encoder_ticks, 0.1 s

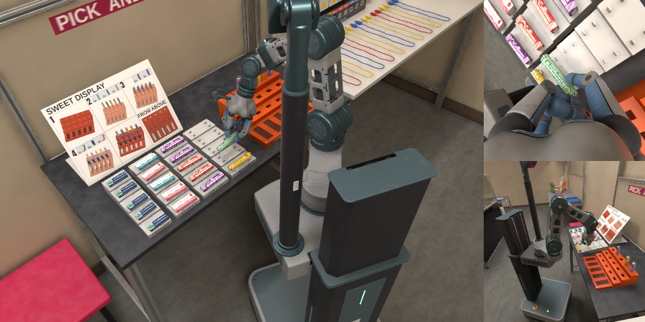R joints 29 -55 5 129 -31 39 107, 409 180 943, -13 39 -91, 48 -78 -40, 0, tips 0 23 126, 17 0 161, 0 -18 94, -17 0 161. Torso joints 575. Base. Camera -615 425 1875, 68 -18 -71, -31 -95 -6
2373,1426,2100,3512,1694,2490,3266,0,0,23,126,17,0,161,0,-18,94,-17,0,161,575,0,0,2048

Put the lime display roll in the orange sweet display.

2366,1386,2052,3521,1784,2491,3183,0,0,29,120,0,0,152,0,-23,95,1,0,152,575,0,0,2048
